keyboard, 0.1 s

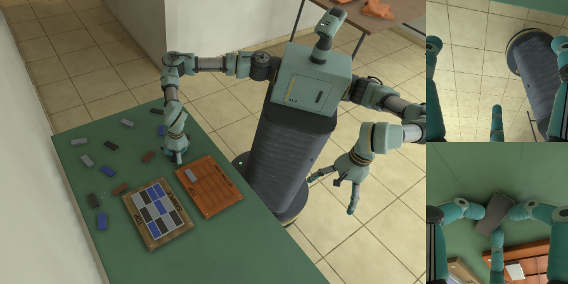R -78 1027 777, 0 100 0, 97 0 -25, 34, tips 0 -26 134, 21 13 133, -21 13 133. L 449 752 480, 0 100 0, -96 0 29, 142, tips 0 82 147, 71 -41 147, -71 -41 147. Base. Camera 1830, 6 76 65, 100 -8 0

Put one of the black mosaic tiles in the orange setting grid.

R> x5 thumb 0 1 -1 index -1 0 -2 middle 2 0 -2
